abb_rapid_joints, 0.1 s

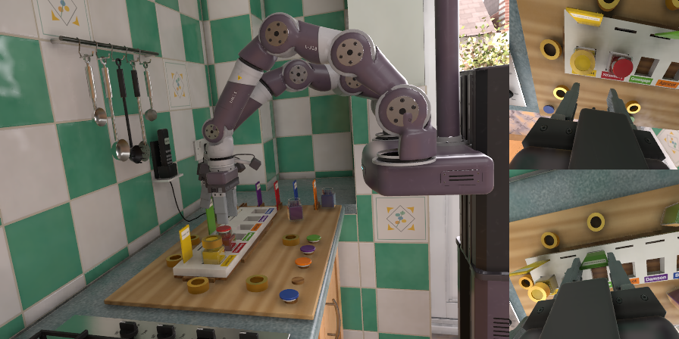R joints -23 58 10 58 -9 40 30, 611 27 156, 26 1 -97, 0 -100 -1, 49. L joints -2 37 19 88 0 35 1, 495 171 157, 0 0 -100, -3 -100 0, 53. Torso joints 882. Base. Camera 122 1064 443, 30 -94 -18, -95 -29 -10
T_ROB_R: MoveAbsJ [-23.5,58.1,10.1,58.0,-8.7,39.8,29.7], vmax, fine, tool0;
T_ROB_R: g_MoveTo 48.8;
T_ROB_L: MoveAbsJ [-2.5,36.9,19.0,88.5,0.0,35.2,0.6], vmax, fine, tool0;
T_ROB_L: g_MoveTo 53.4;
Set_torso [881.8];
Set_base [0.0,0.0,0.0];

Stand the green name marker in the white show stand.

T_ROB_R: MoveAbsJ [-23.7,58.1,10.4,58.2,-9.4,39.4,30.4], vmax, fine, tool0;
T_ROB_R: g_MoveTo 38.8;
Set_base [0.1,0.0,0.0];
